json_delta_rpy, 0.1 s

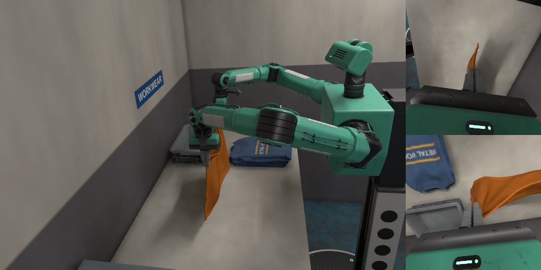R 620 -233 361, -1 1 -100, 0 100 1, 3. L 619 227 364, 0 0 -100, 100 1 0, 3. Base. Camera 350 1309 1016, 22 -88 -43, -98 -20 -9

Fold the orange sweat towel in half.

{"right": {"position": {"x": 0.3, "y": 0.0, "z": -2.9}, "grip": 0.00}, "left": {"position": {"x": -0.1, "y": 0.0, "z": -3.0}, "grip": 0.00}}
